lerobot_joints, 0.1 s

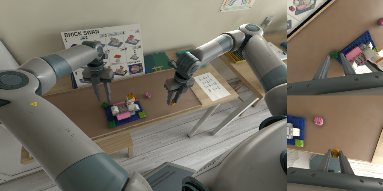R joints 92 35 -96 130 -92 86 103, 455 -133 75, 0 0 -100, -14 -99 0, 30. L joints 100 27 -114 83 112 -82 12, 635 171 66, -25 2 -97, -60 -79 14, 41. Torso joints 579. Camera 167 268 713, 49 -36 -80, -50 -86 8
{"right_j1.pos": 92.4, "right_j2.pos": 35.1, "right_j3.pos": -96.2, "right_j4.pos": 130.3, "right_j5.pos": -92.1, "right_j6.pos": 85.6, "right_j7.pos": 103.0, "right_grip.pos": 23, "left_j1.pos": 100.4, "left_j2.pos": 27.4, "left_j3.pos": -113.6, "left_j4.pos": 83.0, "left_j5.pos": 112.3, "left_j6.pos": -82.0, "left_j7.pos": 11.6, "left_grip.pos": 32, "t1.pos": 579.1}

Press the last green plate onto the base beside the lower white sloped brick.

{"right_j1.pos": 92.4, "right_j2.pos": 35.2, "right_j3.pos": -96.2, "right_j4.pos": 130.3, "right_j5.pos": -92.1, "right_j6.pos": 85.6, "right_j7.pos": 103.0, "right_grip.pos": 15, "left_j1.pos": 99.5, "left_j2.pos": 26.6, "left_j3.pos": -113.8, "left_j4.pos": 80.9, "left_j5.pos": 113.0, "left_j6.pos": -84.1, "left_j7.pos": 5.8, "left_grip.pos": 32, "t1.pos": 579.0}
